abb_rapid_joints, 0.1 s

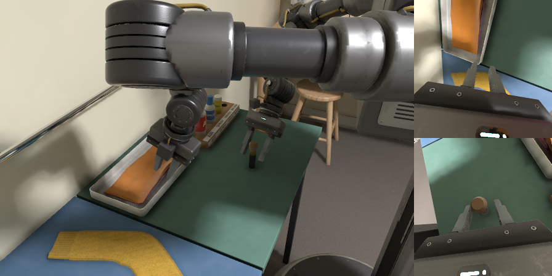R joints 58 38 -105 120 -20 -32 65, 370 -53 49, 18 63 -75, 96 -28 0, 50. L joints 98 28 -123 114 -56 -25 75, 530 201 143, 35 -4 -94, -93 10 -35, 26. Torso joints 765. Base. Camera 198 786 685, 29 -77 -56, -94 -34 -1
T_ROB_R: MoveAbsJ [57.8,37.7,-105.4,120.1,-20.5,-31.7,64.8], vmax, fine, tool0;
T_ROB_R: g_MoveTo 49.6;
T_ROB_L: MoveAbsJ [97.9,27.9,-122.6,113.9,-55.5,-24.7,75.2], vmax, fine, tool0;
T_ROB_L: g_MoveTo 26.3;
Set_torso [764.7];
Set_base [0.0,0.0,0.0];

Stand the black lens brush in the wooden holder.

T_ROB_R: MoveAbsJ [57.5,38.1,-105.3,120.1,-19.9,-31.3,64.2], vmax, fine, tool0;
T_ROB_R: g_MoveTo 9.6;
Set_base [-0.1,0.0,0.0];
